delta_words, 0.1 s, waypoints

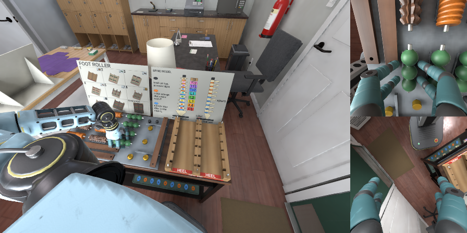R 397 287 -21, 0 100 0, -74 0 67, 112, tips 19 -66 131, 19 66 131, -19 66 131, -19 -66 131. L -276 570 325, 0 100 0, 15 0 99, 35, tips 19 26 131, 19 -26 131, -19 -26 131, -19 26 131. Base. Head 33 49. Camera 602, 0 75 66, 100 0 0

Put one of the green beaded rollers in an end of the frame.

R left 1 tipaway 0 L down 2 cw 1 open 1t500500500i500500500m500500500r500500500 B500500499 E499500
